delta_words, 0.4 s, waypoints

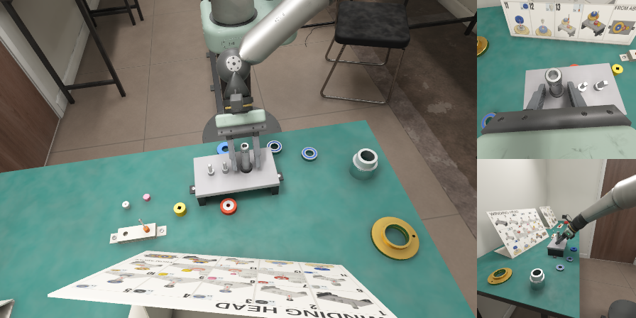R -18 567 416, 8 73 -68, -99 -1 -13, 44. Base. Camera 643, -5 80 60, 100 6 0

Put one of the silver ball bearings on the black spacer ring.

R right 3 up 14 away 24 tipaway 0 open 1 B500500500
